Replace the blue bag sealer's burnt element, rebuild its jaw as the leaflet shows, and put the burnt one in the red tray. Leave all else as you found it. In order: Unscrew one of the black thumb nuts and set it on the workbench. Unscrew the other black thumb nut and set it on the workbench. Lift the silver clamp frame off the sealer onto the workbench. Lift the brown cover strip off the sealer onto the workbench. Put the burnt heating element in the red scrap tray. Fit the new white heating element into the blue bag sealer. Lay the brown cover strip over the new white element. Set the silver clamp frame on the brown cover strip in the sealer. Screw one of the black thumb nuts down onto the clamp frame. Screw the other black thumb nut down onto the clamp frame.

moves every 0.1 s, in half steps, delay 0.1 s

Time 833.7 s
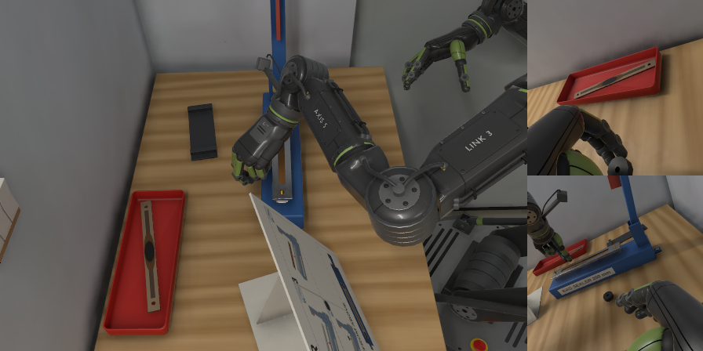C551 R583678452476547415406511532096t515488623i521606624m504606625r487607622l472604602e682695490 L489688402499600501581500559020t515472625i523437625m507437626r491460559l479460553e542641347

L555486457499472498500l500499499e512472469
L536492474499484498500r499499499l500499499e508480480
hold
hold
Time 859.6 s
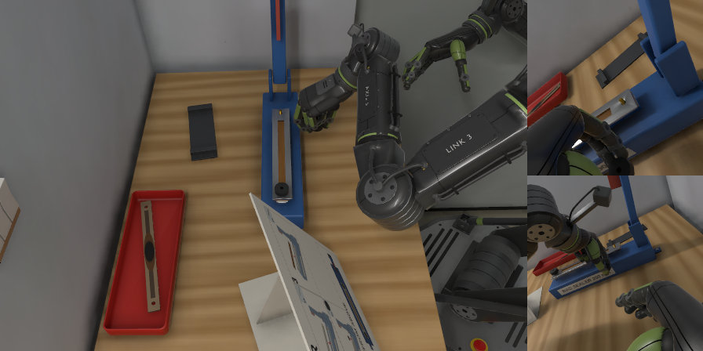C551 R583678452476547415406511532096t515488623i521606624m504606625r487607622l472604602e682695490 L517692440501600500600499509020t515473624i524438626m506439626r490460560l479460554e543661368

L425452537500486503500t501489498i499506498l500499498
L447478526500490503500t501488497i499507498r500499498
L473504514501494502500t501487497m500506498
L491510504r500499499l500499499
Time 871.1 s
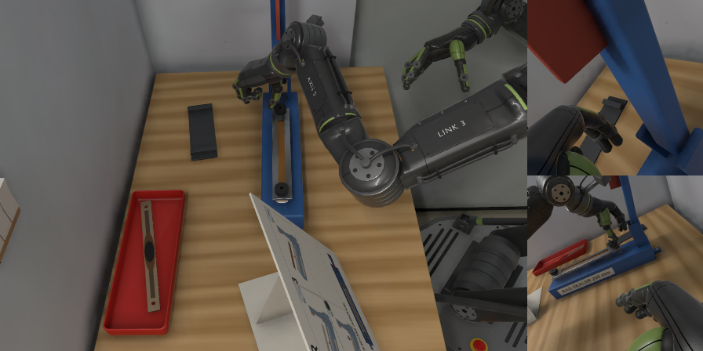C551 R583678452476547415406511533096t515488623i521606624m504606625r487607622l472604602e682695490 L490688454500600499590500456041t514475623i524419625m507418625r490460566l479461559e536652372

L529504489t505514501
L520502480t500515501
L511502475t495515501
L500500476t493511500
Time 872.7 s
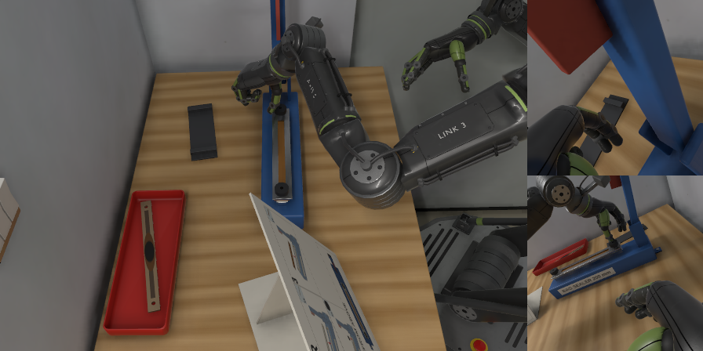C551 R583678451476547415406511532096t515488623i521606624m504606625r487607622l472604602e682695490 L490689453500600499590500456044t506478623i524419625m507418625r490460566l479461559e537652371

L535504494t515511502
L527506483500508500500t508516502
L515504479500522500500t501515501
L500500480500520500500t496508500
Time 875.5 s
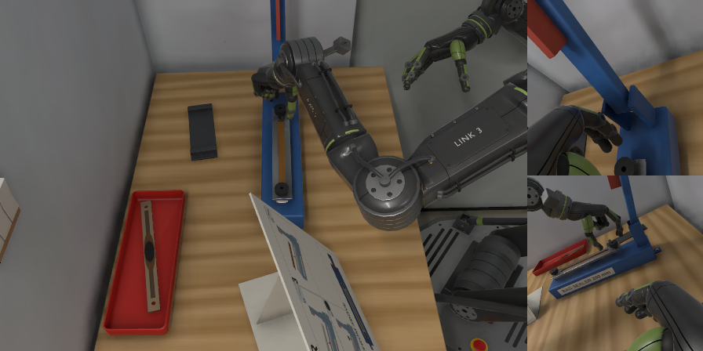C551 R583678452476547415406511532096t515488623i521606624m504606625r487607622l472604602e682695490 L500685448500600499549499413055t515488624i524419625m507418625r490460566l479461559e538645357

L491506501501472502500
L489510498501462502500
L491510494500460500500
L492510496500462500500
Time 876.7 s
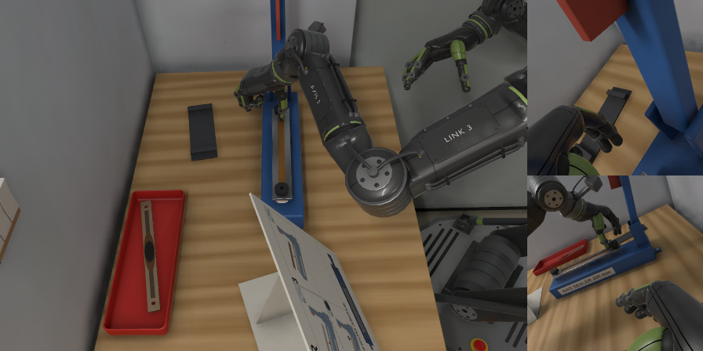C551 R583678451476547415406511532096t515488623i521606624m504606625r487607622l472604602e682695490 L490689449501600499590499457061t512494624i524419625m507418625r490460566l479461559e537651367

L494496526t505489500
L506496528t508491500
L517496527t510494500
L526500518t510500501
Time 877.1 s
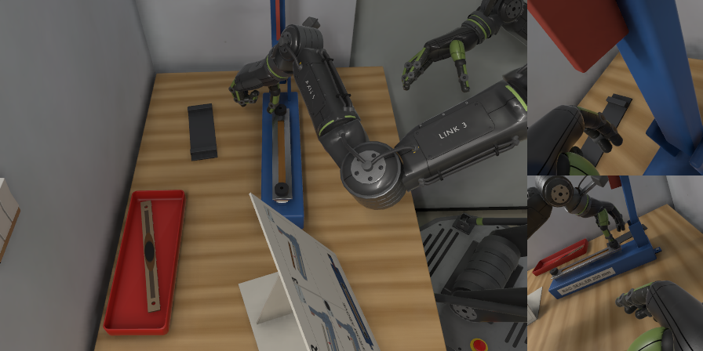C551 R583678452476547415406511532096t515488623i521606624m504606625r487607622l472604602e682695490 L488688453500600500590500457047t511481623i524419625m507418625r490460566l479461559e537652371

L529500509t508505501
L528502497t505508501e500498490
L526502488t502510501
L516500481t498509501
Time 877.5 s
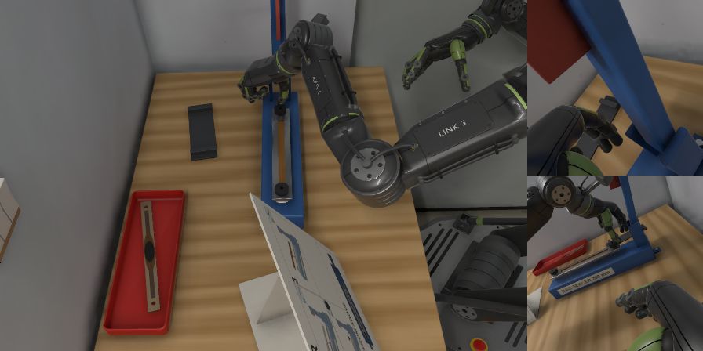C551 R583678452476547415406511533096t515488623i521606624m504606625r487607622l472604602e682695490 L493689455500600500590500457048t522481624i524419625m507418625r490460566l479461559e537653372

L511500477t495509501
L501498477t493508500
L491498477t491505500
L483498480t489502499
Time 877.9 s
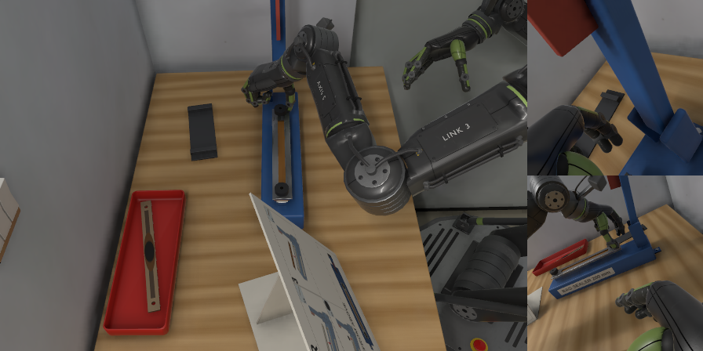C551 R583678452476547415406511532096t515488623i521606624m504606625r487607622l472604602e682695490 L495689451500600500591500458059t523492625i524419625m507418625r490460566l479461559e537652368

L478498486t489497499
L476496498t491493499
L477496509t495490500
L487496519t499490500
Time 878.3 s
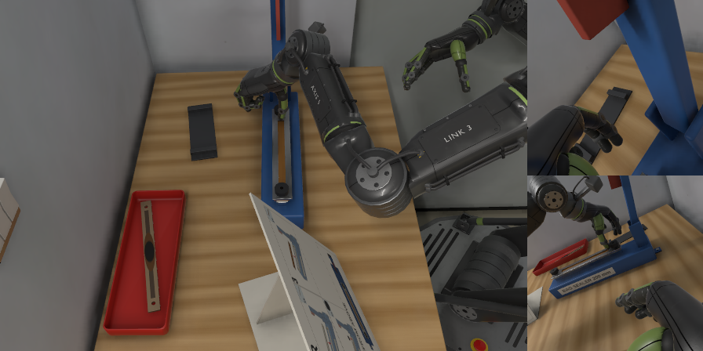C551 R583678451476547415406511532096t515488623i521606624m504606625r487607622l472604602e681695490 L490689449500600500591500458060t510494623i524419625m507418625r490460566l479461559e537651366

L496496522t502492500
L505496524t506493501
L514498522t508497501
L521498519t509499501
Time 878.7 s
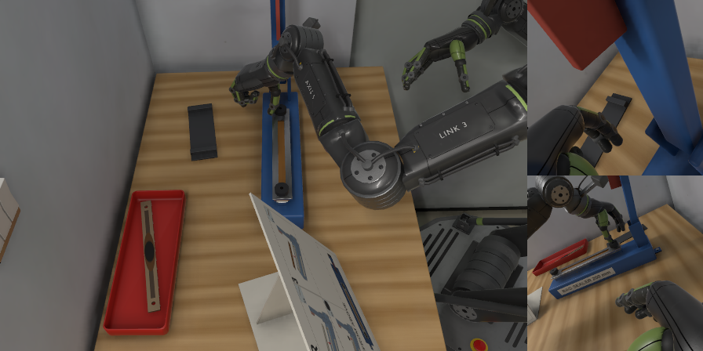C551 R583678452476547415406511532096t515488623i521606624m504606625r487607622l472604602e682695490 L488689453500600500590500457050t507483623i524419625m507418625r490460566l479461559e536652370

L529498513t511503501
L530500500500490500500t512508502
L529502489500476500500t512513502
L525504480500470500500t511518502
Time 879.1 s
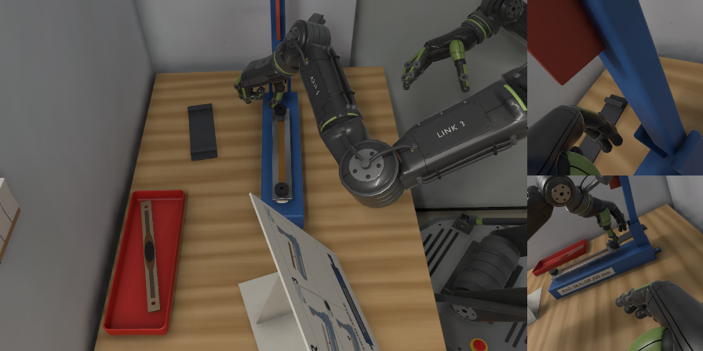C551 R583678452476547415406511532096t515488623i521606624m504606625r487607622l472604602e682695490 L491688454499600500593501462038t512472623i524419625m507418625r490460566l479461559e536652372

L523504474499472498500t509524502
L524498478499482498500t506530502
L528490487499492498500t501535502
L531482492499486498500t497541502
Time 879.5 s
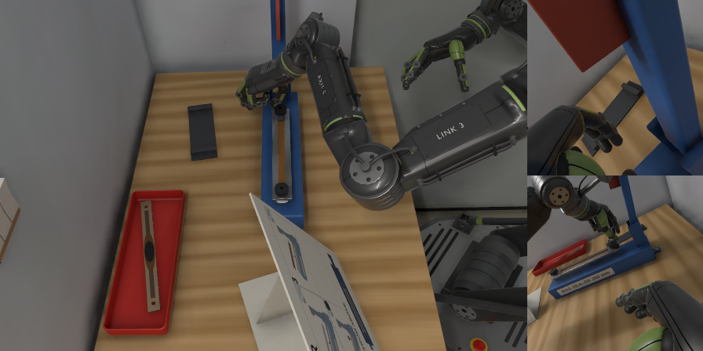C551 R582678452476547415406511533096t515488623i521606624m504606625r487607622l472604602e682695490 L492688450498600501598502479032t524465621i524419625m507418625r490460566l479461559e537654371

L535474494499474498500t494547501
L536484491498466497500t491546499e496502528
L516492495499464498500t493505499
L506500498499464498500t495483501
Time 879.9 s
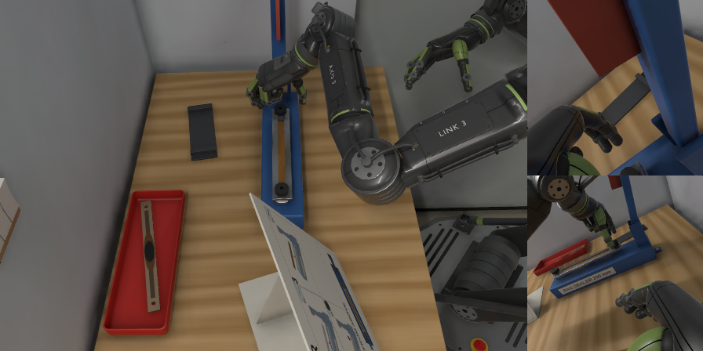C551 R584678451476547415406511532096t515488623i521606624m504606625r487607622l472604602e682695490 L498684448499600500600501499078t519511622i524419625m507418625r490460566l479461559e537654374

L507502500499464498500t497478502
L509498499500476500500t499485501
L507496500500490500500t500493500
hold
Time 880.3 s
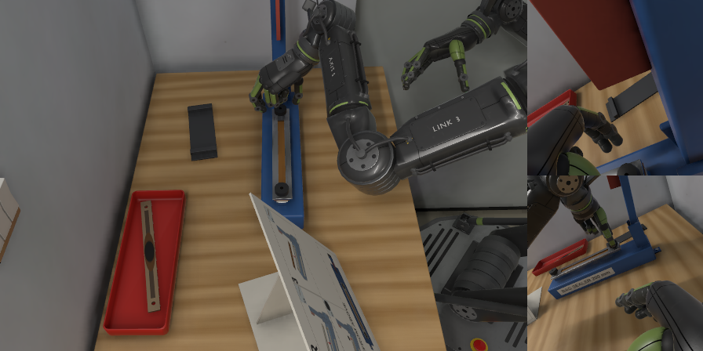C551 R583678452476547415406511532096t515488623i521606624m504606625r487607622l472604602e681695490 L499684448500600500598500520057t515490624i524419625m507418625r490460566l479461559e537656380

hold
hold
hold
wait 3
L500508500t500495500i500505500m500505500
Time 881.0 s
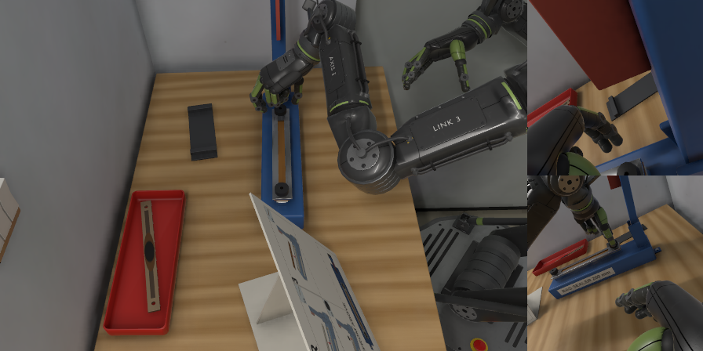C551 R583678452476547415406511532096t515488623i521606624m504606625r487607622l472604602e681695490 L499684448500600500598500520054t515488624i524419625m507418625r490460566l479461559e537656380

L500516500
L503518500i500505500
L503512500t500496500i500505500m500505500
L503506500t500496500i500505500
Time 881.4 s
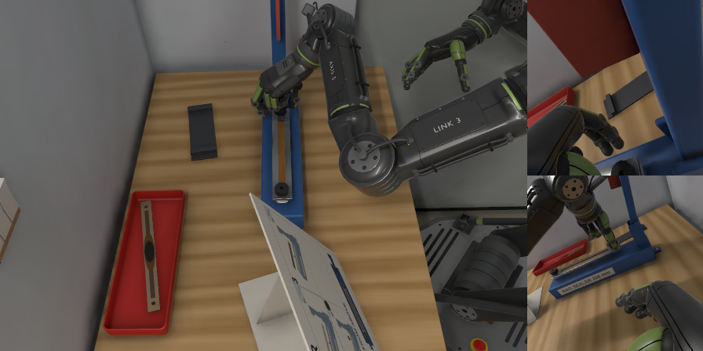C551 R583678452476547415406511532096t515488623i521606624m504606625r487607622l472604602e681695490 L499688448500600500598500520045t515483624i524424625m507423625r490460566l479461559e537657380

L503502500i500505500m500504500
Lt500496500i500505500m500504500
Li500505500m500504500
L502496499t500496500i500505500m500504500
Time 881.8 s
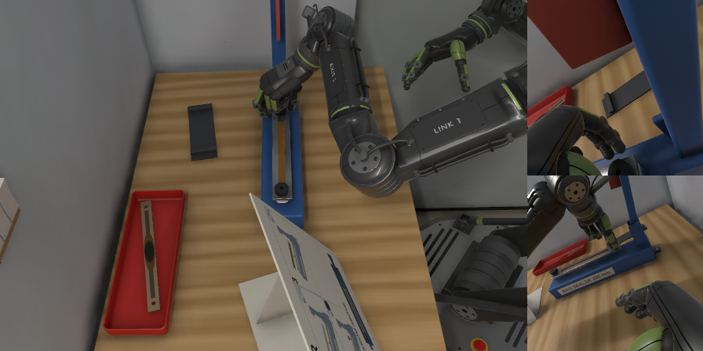C551 R583678452476547415406511532096t515488623i521606624m504606625r487607622l472604602e682695490 L499689448500600500598500520035t515479624i524430625m507428625r490460566l479461559e538658380

Lt500496500i500505500m500504500
Lt500496500i500505500m500504500
Lt500496500i500505500m500504500
Lt500501500i500505500m500504500
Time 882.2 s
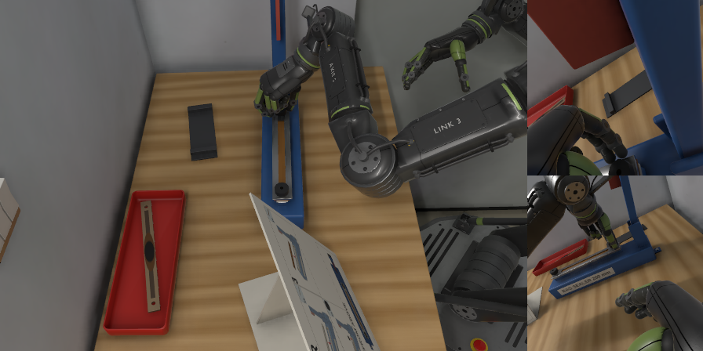C551 R583678452476547415406511532096t515488623i521606624m504606625r487607622l472604602e682695490 L499689448500600500598500520026t515476624i524436625m507433625r490460566l479461559e538658380

L503498500500508500500i500505500m500504500
L503498500500546500500i500501500m500504500
L504498499500588500500i500499500m500504500e501470416
L505498496500610500500m500505500
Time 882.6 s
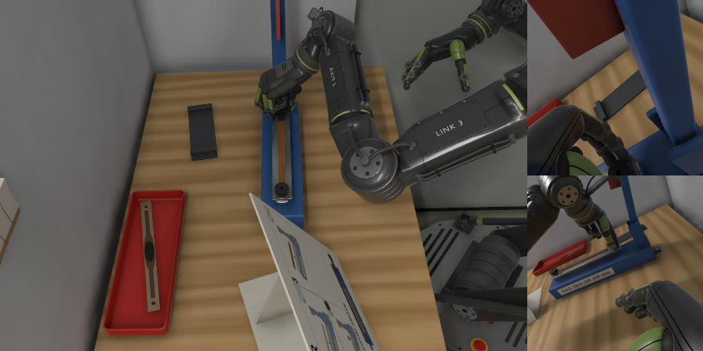C551 R583678452476547415406511532096t515488623i521606624m504606625r487607622l472604602e682695490 L499689449500600500600500497023t515477624i524439626m507438625r490460566l479461559e538657376

L506498498500612500500m500502500
L506498501502604499500t500489498i499507498m499503498r500500499e501456437
L507498503502596499500t501478495i498514496m499507496r500500497l500500498
L507496503503572500500t503471491i497519494m499511495l501500497
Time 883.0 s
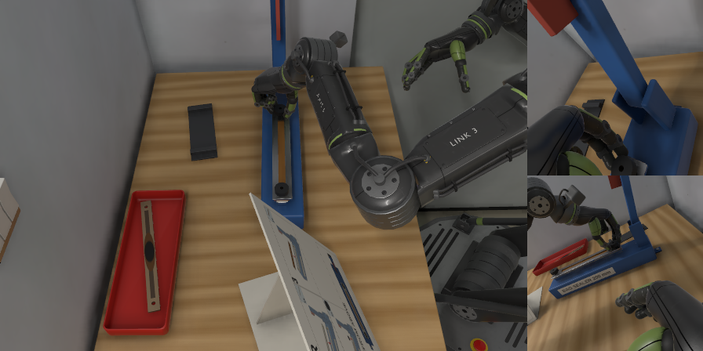C551 R583678451476547415406511532096t515488623i521606624m504606625r487607622l472604602e682695490 L499689448500600499569499428020t515474624i524436626m506441624r490460565l479461559e538648359

L507496503503536500500t502475491m500510495r500500497
Lt502475491i496521493m500510496r500500497l501499497
Lt501475491i496522492
Lr500500497l500500498
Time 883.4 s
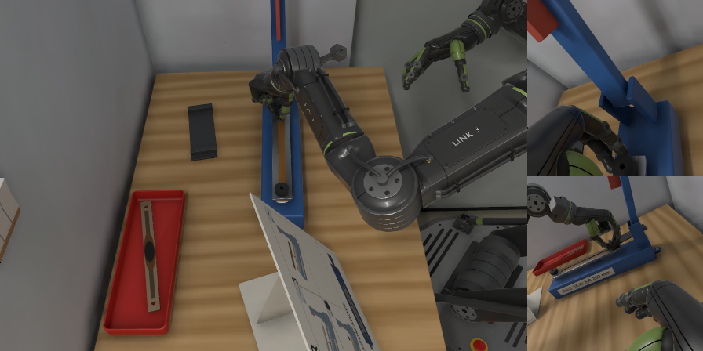C551 R583678452476547415406511532096t515488623i521606624m504606625r487607622l472604602e682695490 L498689448499600500550500413015t516470624i524436627m506444624r491460562l479461555e538645357

Lt500487496i499511497m500504498r500500499
L510496503t500499500i500499500m500499500r500500501l500501501
L510494503t500502500i500497500m500497500
Lt500504500i500496500m500496500
L509486506t500510500i500489499m500486500r500500502l500500501
L509474506t499515500i499484498m501476500l500500502
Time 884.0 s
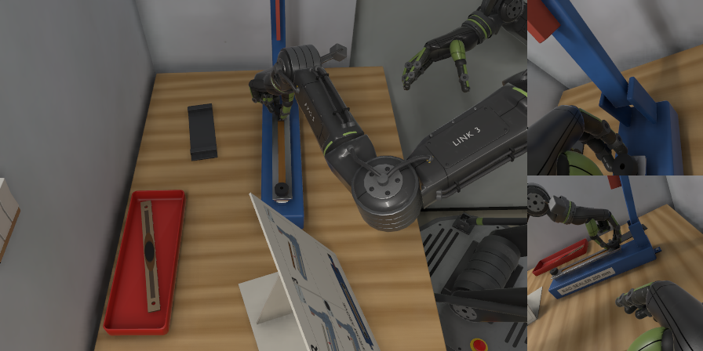C551 R583678452476547415406511532096t515488623i521606624m504606625r487607622l472604602e682695490 L498689448499600500550500413021t516473624i524433627m505441624r491460561l479461555e538645356

L507468503t499511500i499488498m501477499r500500502
L502466499i500495499m501489500r499500502l500500502
L500472500t500501500m500500501l500500502
Lr500500502
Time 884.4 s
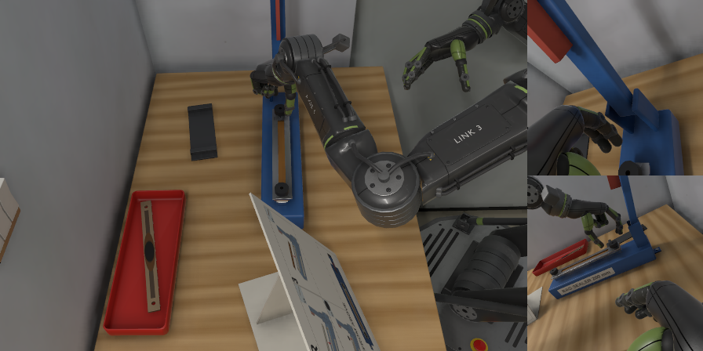C551 R583678452476547415406511532096t515488623i521606624m504606625r487607622l472604602e682695490 L499683448500600500550500413053t515486624i523419625m506417624r491460564l479461557e538643357

Li500501500
Lr500499501l500500501
hold
hold
L503498500500460500500
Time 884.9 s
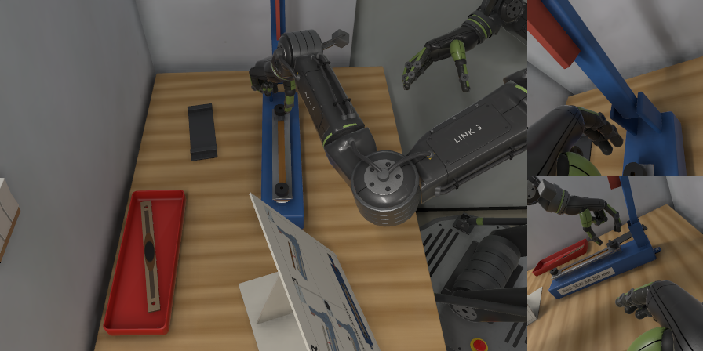C551 R583678452476547415406511532096t515488623i521606624m504606625r487607622l472604602e682695490 L499681448500600500550500413050t515486624i524420625m506421625r490460566l478461560e537643357

L503498500500420500500
L503496500500400500500
L503496500500392500500
L501496502500388503500
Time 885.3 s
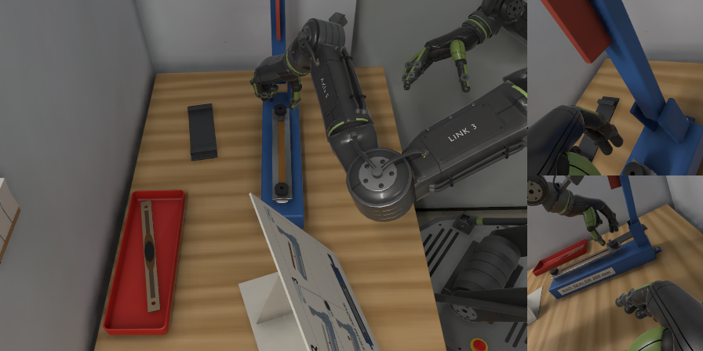C551 R583678452476547415406511532096t515488623i521606624m504606625r487607622l472604602e682695490 L499681448501600500589499454050t515486624i524420625m506421625r490460566l478461560e537646361

L501496502500388503500
L501496502498420501500
L503496500498464501500
hold
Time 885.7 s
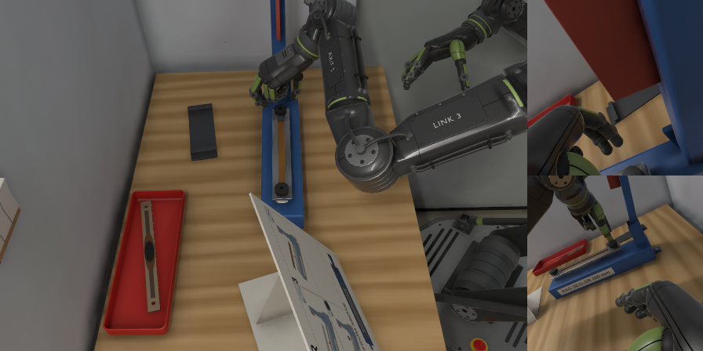C551 R583678452476547415406511532096t515488623i521606624m504606625r487607622l472604602e682695490 L499681449500600501598500518050t515486624i524420625m506421625r490460566l478461560e535652379

hold
hold
hold
L504514502t500495500i500505500m500505500
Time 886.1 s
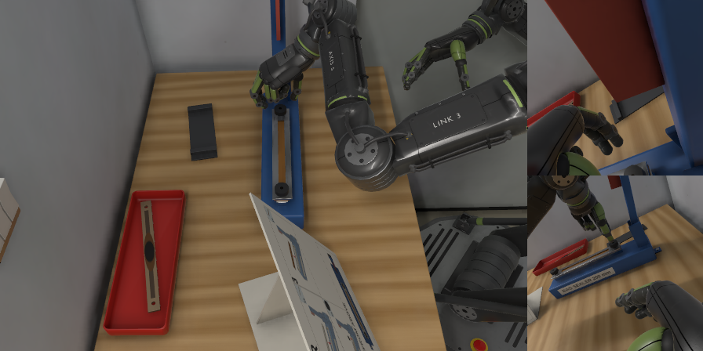C551 R583678452476547415406511532096t515488623i521606624m504606625r487607622l472604602e682695490 L499681448500600500598500520050t515486624i524420625m506421625r490460566l478461560e535653380

L506530501
L504532499m500505500
L503522498t500496500i500504500m500505500
L503512500t500496500i500504500m500505500
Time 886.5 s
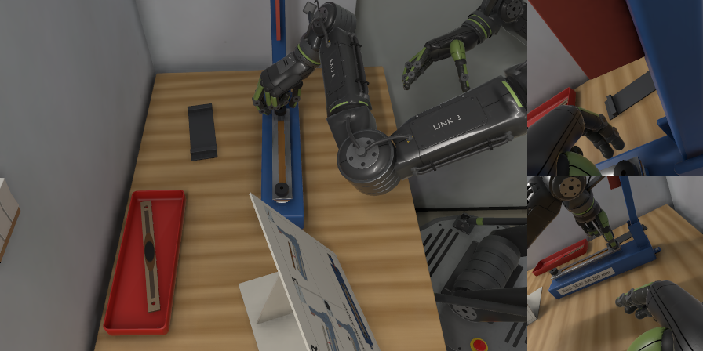C551 R583678452476547415406511532096t515488623i521606624m504606625r487607622l472604602e682695490 L499687448500600500598500520041t515481624i524425625m506426625r490460566l478461560e536655379

L503506500i500504500m500505500
Lt500496500i500504500m500505500
Lt499496500i500504500m500505500
Li500504500m500505500
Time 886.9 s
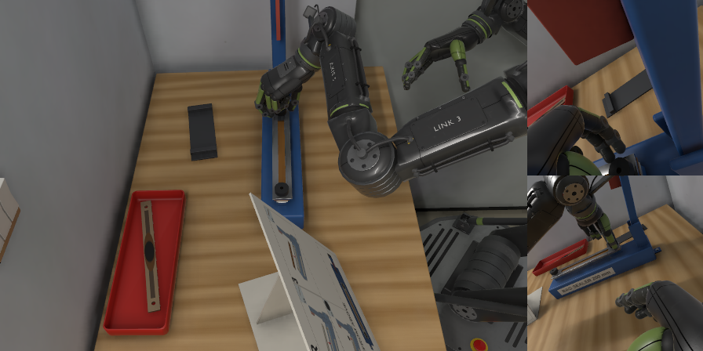C551 R583678452476547415406511532096t515488623i521606624m504606625r487607622l472604602e682695490 L500689448500600500598500520031t516477624i524430625m506432625r490460566l478461560e537656379

Lt500496500i500504500m500505500
Lt500496500i500504500m500505500
L502496499500508500500t500496500i500504500m500505500
L503498500500546500500t500501500i500504500m500500499
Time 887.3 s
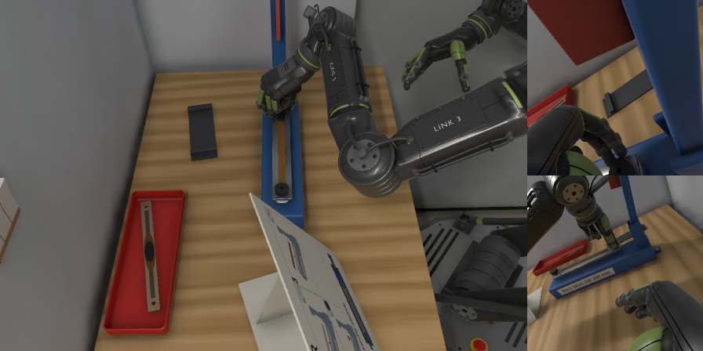C551 R583678452476547415406511532096t515488623i521606624m504606625r487607622l472604602e682695490 L500689448500600500598500519023t515474625i524435625m506437626r490460566l478461560e537655379

L503498500500588500500i500504500
L504498499500610500500i500504500e503458406
L504498499500612500500t500493498i499501499m500503499
L504498499502604499500t501482496i498507498m500508498r500500498l501499498
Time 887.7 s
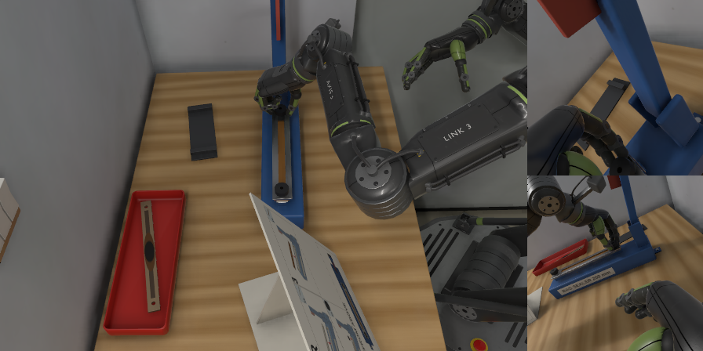C551 R583678452476547415406511532096t515488623i521606624m504606625r487607622l472604602e682695490 L499689448500600499590500457023t515475625i524437626m506437625r490460566l478461560e537650365

L507498500502596499500t502473491i498513495m500512495r500500497e501462460
L506496501503570500500t501473490i498516494m500513494l501499497
L504496502503534500500t499474491i498518494m500513494r500500497
Li497517494r500500497l500500498
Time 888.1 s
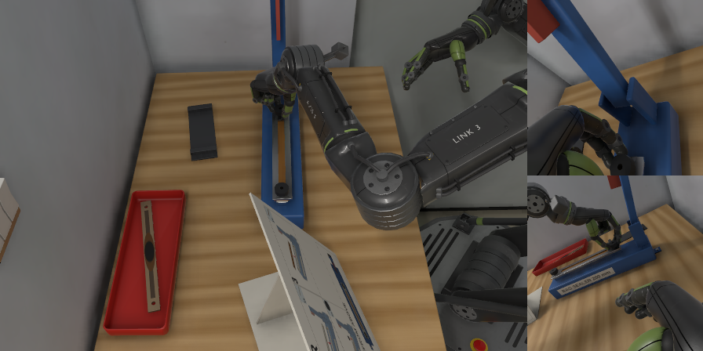C551 R583678452476547415406511532096t515488623i521606624m504606625r487607622l472604602e682695490 L499689448499600500551500414018t519470624i524435625m506439624r490460563l479460557e538643356

L507494503502502499500t497475491l500500498
Lt497474490r500500497l500500498
L507496503
Lt498487496i499509498m500506498r500500499
L507494503t501500500i501500500m500501500r500500501l500500501
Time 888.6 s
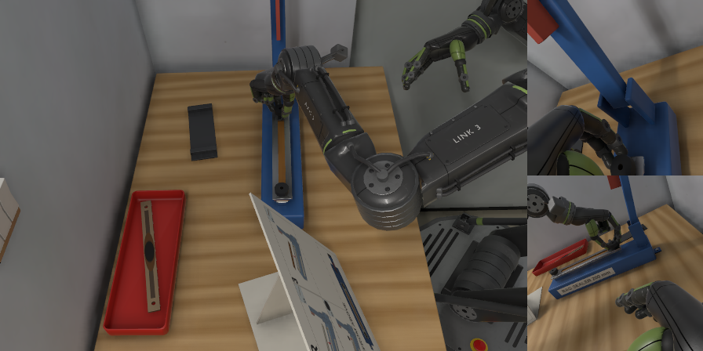C551 R583678452476547415406511532096t515488623i521606624m504606625r487607622l472604602e682695490 L499689448500600500550500413018t519470624i524435626m506439625r490460559l479460554e538643356

Lt500502500i500498500m500498500
L507492503t500504500i500496500m500496500
L507486503t498510500i499490500m500488500r500500502l500500502
L507474503t497515500i499486499m500482499r500500503
L503468500t497511500i499490499r500499503
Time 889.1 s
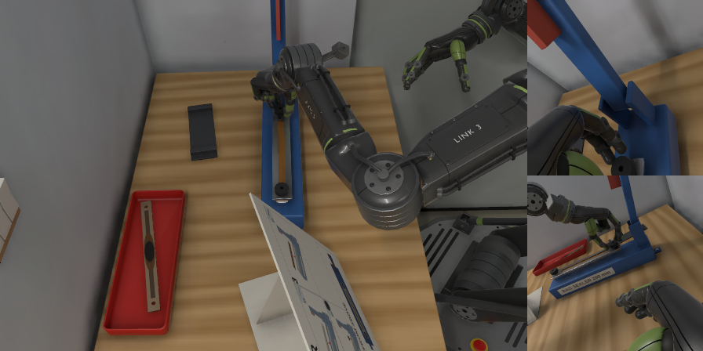C551 R583678452476547415406511532096t515488623i521606624m504606625r487607622l472604602e682695490 L500687448500600500549500413033t519477624i524428626m506431625r490460561l478460556e538642356

L500466500t497506500m500493500r500500502l500500502
L501474502t498501500r500500502
L503486500r500500502
Ll501500501
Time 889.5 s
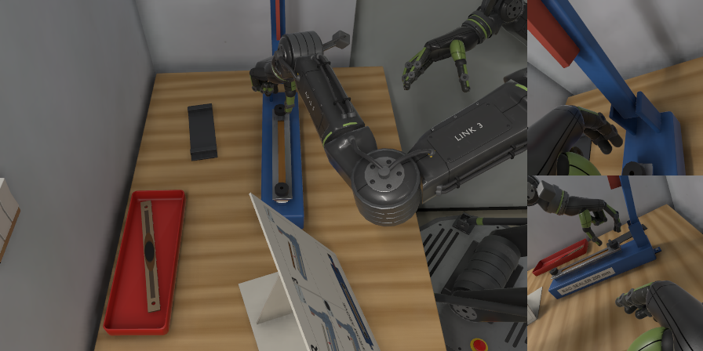C551 R583678452476547415406511532096t515488623i521606624m504606625r487607622l472604602e682695490 L499681448500600500549500413051t515486624i523420625m506420625r490460564l478460558e537641356

hold
Lr500500501
L503498500500480500500l500501501
L503498500499444498500
L503498500497414500500
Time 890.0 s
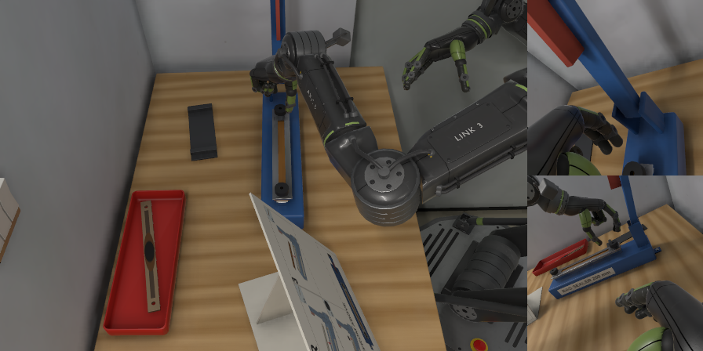C551 R583678452476547415406511532096t515488623i521606624m504606625r487607622l472604602e682695490 L499681448500600500559500419051t515486624i523420625m506420625r490460566l479461559e537641356

L502496503498398501500
L502494503500390503500
L501496502500388503500
L500496500498398501500
